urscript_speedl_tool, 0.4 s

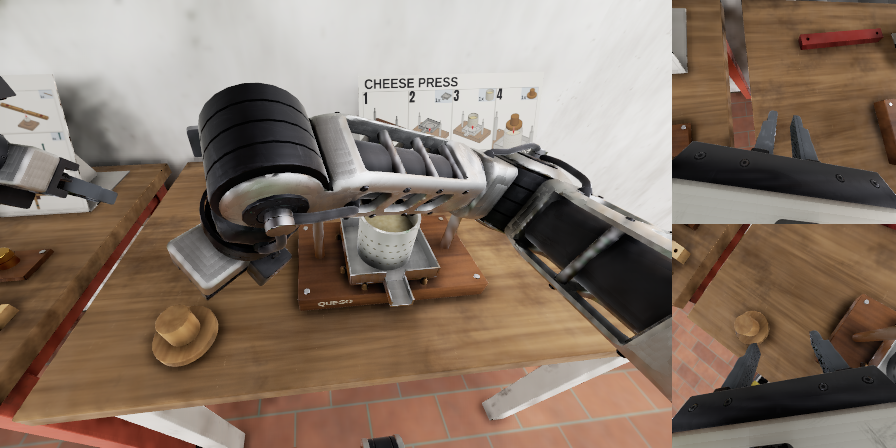R -124 248 193, -40 86 32, 61 -1 79, 70. L -378 234 323, 13 82 56, 97 0 -23, 20. Base. Head -6 43. Camera 390, 0 68 74, 100 0 0

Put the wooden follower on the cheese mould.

speedl(in_tool([0.039, -0.158, 0.134, 0.23, 0.15, -0.35]), a=5) # right
rq_move(93) # right
speedl(in_tool([0.000, 0.000, 0.000, 0.00, 0.00, 0.00]), a=5) # left
rq_move(209) # left
set_base([0.000, 0.000, 0.000])
set_head([0.00, 0.00])
